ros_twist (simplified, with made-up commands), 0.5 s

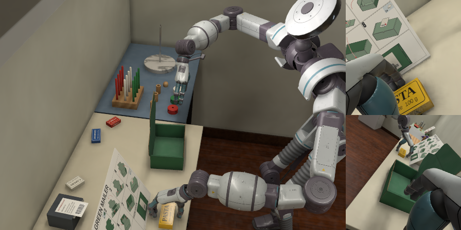R 606 -243 979, 3 7 -100, 39 92 8, 119, tips 21 -14 152, 30 130 153, 6 130 155. L 783 397 821, 2 -1 -100, -96 28 -3, 82, tips 21 -7 153, 30 -110 155, 6 -109 155. Base. Camera 1010 1578 2243, -16 -79 -60, -99 17 3

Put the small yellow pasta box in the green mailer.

right_twist: {linear: {x: 0.000, y: 0.000, z: 0.000}, angular: {x: 0.00, y: 0.00, z: 0.00}}
right_gripper: {position: 0.119}
right_thumb: {thumb_x: 0.000, thumb_y: 0.000, thumb_z: 0.000}
right_index: {index_x: 0.000, index_y: 0.000, index_z: 0.000}
right_middle: {middle_x: 0.000, middle_y: 0.000, middle_z: 0.000}
left_twist: {linear: {x: 0.001, y: 0.003, z: 0.001}, angular: {x: 0.00, y: 0.00, z: 0.00}}
left_gripper: {position: 0.081}
left_thumb: {thumb_x: 0.000, thumb_y: -0.004, thumb_z: 0.000}
left_index: {index_x: 0.000, index_y: 0.003, index_z: 0.000}
left_middle: {middle_x: 0.000, middle_y: 0.003, middle_z: 0.000}
cmd_vel: {linear: {x: 0.000, y: 0.000}, angular: {z: 0.000}}
